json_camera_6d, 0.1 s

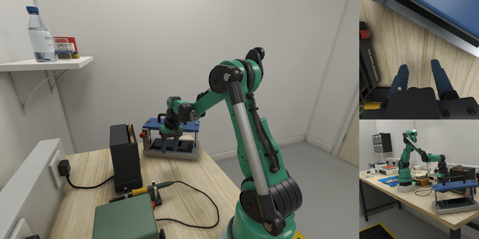R -38 107 642, -12 90 43, 87 -11 48, 36. Camera 1184, 0 -92 -38
{"arm": {"position": [-0.038, 0.107, 0.642], "rotation": [-0.473, -0.431, 0.769, 0.873, -0.109, 0.475], "gripper": 0.036}}

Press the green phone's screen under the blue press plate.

{"arm": {"position": [-0.054, 0.089, 0.640], "rotation": [-0.350, -0.444, 0.825, 0.917, 0.019, 0.399], "gripper": 0.034}}
